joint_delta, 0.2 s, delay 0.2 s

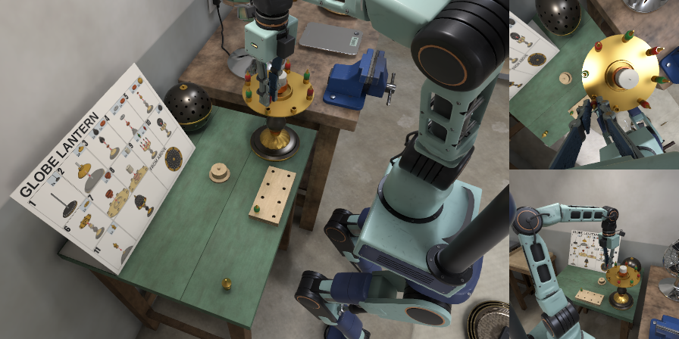R joints -78 26 -99 107 27 79 -10, 413 -2 257, 0 1 -100, -29 -96 -1, 15. Torso joints 254. Camera 136 575 799, 29 -54 -79, -88 -48 0

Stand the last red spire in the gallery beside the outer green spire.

R513503519519507476495496
